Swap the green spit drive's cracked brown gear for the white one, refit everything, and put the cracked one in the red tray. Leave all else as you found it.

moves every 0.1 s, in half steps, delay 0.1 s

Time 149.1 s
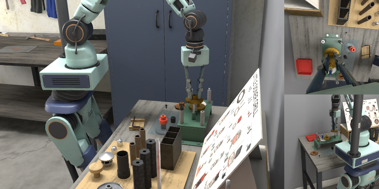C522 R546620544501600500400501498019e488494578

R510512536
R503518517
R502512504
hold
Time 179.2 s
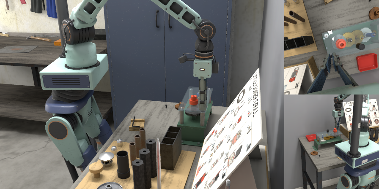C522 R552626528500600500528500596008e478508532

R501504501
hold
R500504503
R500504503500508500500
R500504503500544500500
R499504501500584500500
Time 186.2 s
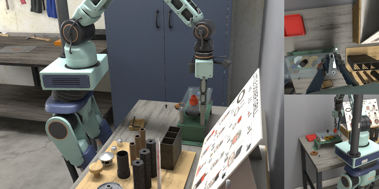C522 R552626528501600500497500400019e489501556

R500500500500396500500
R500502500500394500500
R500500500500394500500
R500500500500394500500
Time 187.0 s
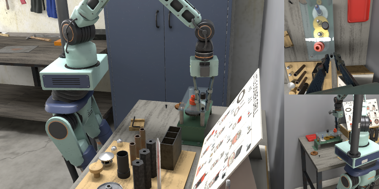C522 R552627528500600500600500502019e483503542

R500500500500394500500
R500500500500400500500
R500500500500438500500
R500500500500480500500
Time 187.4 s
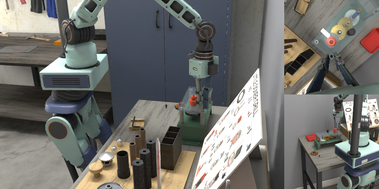C522 R552626528500600500569500572019e480506535

hold
hold
R500500500500500500481
hold
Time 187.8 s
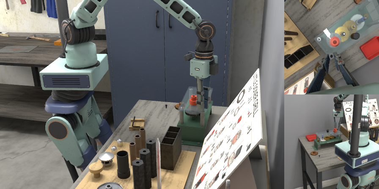C522 R552626528500600499562500578019e480506535

hold
hold
hold
hold
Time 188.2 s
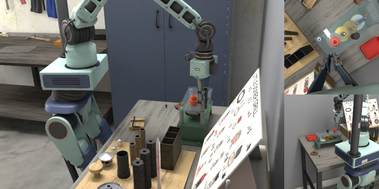C522 R552626528500600499562500578009e480506535

hold
hold
R500500500500546500500
R500500500500590500500
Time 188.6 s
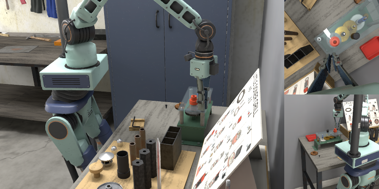C522 R552626528500600499565500576008e480506535

R500500500500606500500
R500500500500606500500
R500500500500606500500
R500500500500606500500
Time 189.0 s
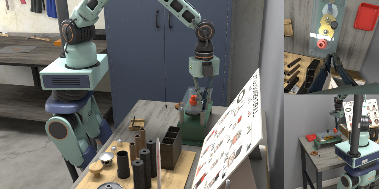C522 R552626528500600500600500506008e483504541

R500502500500606500500
R500502500500608500500
R500502500500606500500
R501502501500606500500
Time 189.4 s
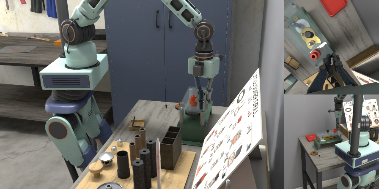C522 R551626528501600500573499432008e486502548

R501502501500606500500
R500502500500606500500
R500502500500606500500
R500502500500606500500
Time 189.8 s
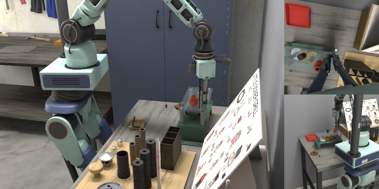C522 R551626528501600500502500400008e489501555

R500502500500606500500
R500502500501606501500
R500502500501608501500
R500502500500606500500
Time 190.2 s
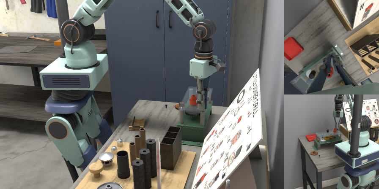C522 R552627528501600500429501430008e492501561

R500502500500606500500
R500502500500606500500
R500502500500606500500
R500502500500606500500
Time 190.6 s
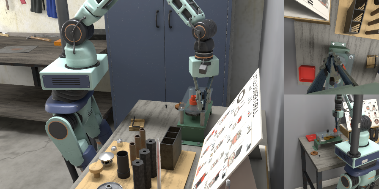C522 R552627528501600500400501503008e496502568

R500502500499606501500
R500502500499606501500
R500502500500606500500
R499502499500608500500
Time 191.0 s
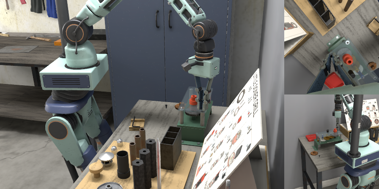C522 R552627528501600500433501574008e499505575

R500502500500606500500
R500502500500608500500
R500502500500606500500
R500502500500606500500
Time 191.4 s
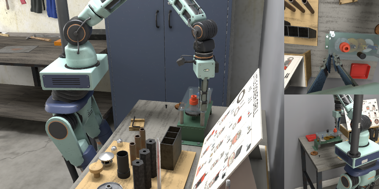C522 R552627528501600500507500600008e502508582

R500502500501608501500
R500502500501600501500
R500502500500562500500
R500502500499520501511
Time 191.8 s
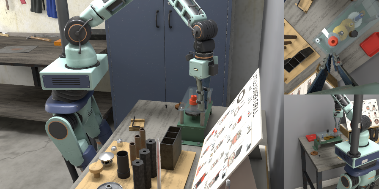C522 R552627528501600500573499568008e506512588

hold
R500502500500500500500
hold
R500502500500492500500
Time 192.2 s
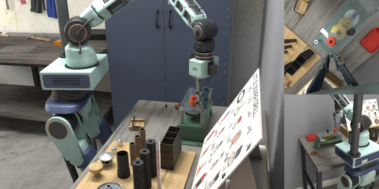C522 R552627528501600500576499565019e506513589

R500500500500454500500
R500500500500414500500
R499500499500396500500
R500500500500394500500
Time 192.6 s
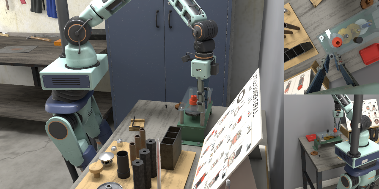C522 R552627528501600500541500591020e505511586

R500500500500394500500
R500500500500394500500
R500500500500394500500
R500500500500394500500
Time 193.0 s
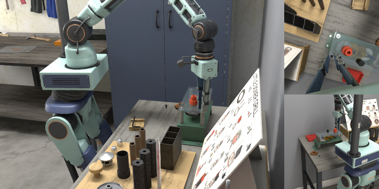C522 R552627528500600500463500593020e501507580

R500500500500392500500
R500500500500394500500
R500500500500394500500
R500500500500392500500
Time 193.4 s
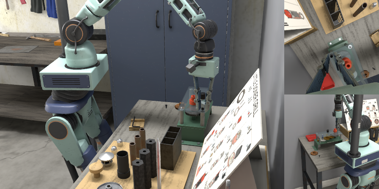C522 R552627528500600499407501537020e498504573

R500500500503394500500
R500500500501394501500
R501500499500394500500
R500500500500392500500
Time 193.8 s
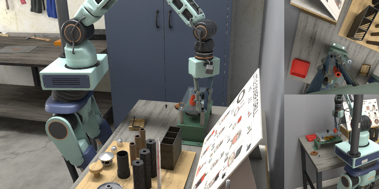C522 R552627528500600500409500458020e495502566

R499500499500394500500
R500500500501396499500
R500500500500394500500
R500500500500394500500
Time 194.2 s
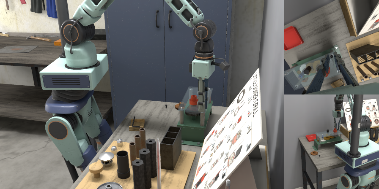C522 R552627528501600500468500405020e491501559

R500500500500394500500
R500500500500394500500
R499500501500394500500
R500500500500394500500
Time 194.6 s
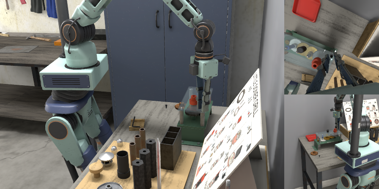C522 R552627528501600499546499411020e488501552

R500500500500394500500
R500500500500394500500
R500500500500392500500
R500500500500392500500
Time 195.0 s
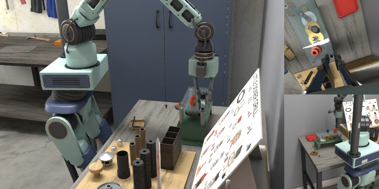C522 R552627528501600499596499471019e485502545

R500502500500394500500
R500500500500394500500
R500500500500394500500
R500500500500402500500
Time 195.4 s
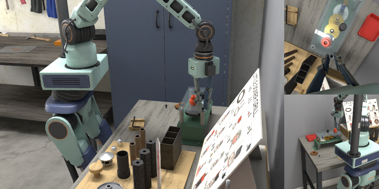C522 R552627528501600500587500550019e482505538

R500500500500438500500
R500500500500478500500
hold
hold
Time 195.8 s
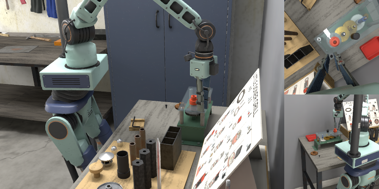C522 R552627528500600499562500578020e480506534

R500500500500500500480
hold
hold
hold
hold
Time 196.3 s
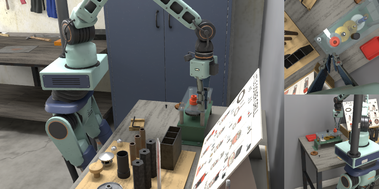C522 R552627528500600499562500578009e480506534

hold
hold
hold
R500500500500546500500
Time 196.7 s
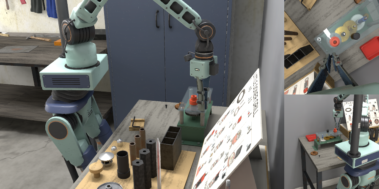C522 R552627528500600499562500578008e480506534

R500500500500590500500
R500500500500606500500
R500500500500606500500
R500500500500606500500
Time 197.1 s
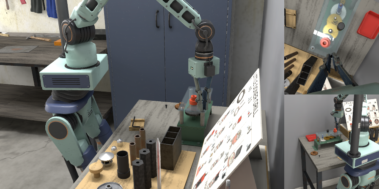C522 R552627528501600500597500526008e482504539

R500500500500608500500
R500500500500608500500
R500500500500606500500
R500500500499606501500
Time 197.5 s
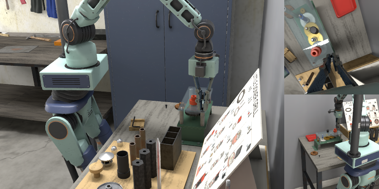C522 R552627528501600500585499448008e485502546

R500500500499604501500
R500500500500606500500
R500500500500606500500
R500500500500606500500
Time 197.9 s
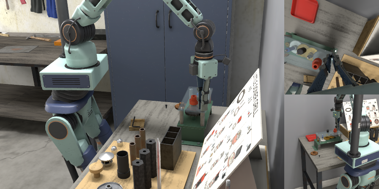C522 R552627528501600500522500402008e488501553

R500500500500606500500
R500502500500606500500
R500502500500606500500
R500502500500608500500
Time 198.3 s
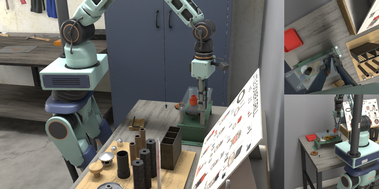C522 R552627528501600500445500416008e491501560

R500502500500608500500
R500502500500606500500
R500502500500606500500
R500502500500606500500
